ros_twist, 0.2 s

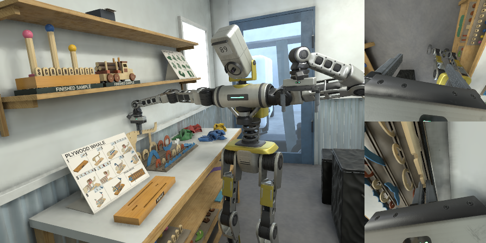R 115 -786 185, 0 -1 -100, 23 -97 1, 6. L 249 328 390, 0 0 -100, 0 -100 0, 110. Base. Camera 1288 555 553, -77 -61 -18, -61 79 -9

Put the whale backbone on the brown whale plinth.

right_twist: {linear: {x: 0.025, y: 0.071, z: 0.087}, angular: {x: -0.36, y: -0.08, z: 0.00}}
right_gripper: {position: 0.000}
left_twist: {linear: {x: 0.000, y: 0.000, z: 0.000}, angular: {x: 0.00, y: 0.00, z: 0.00}}
left_gripper: {position: 0.110}
cmd_vel: {linear: {x: 0.000, y: 0.000}, angular: {z: 0.00}}
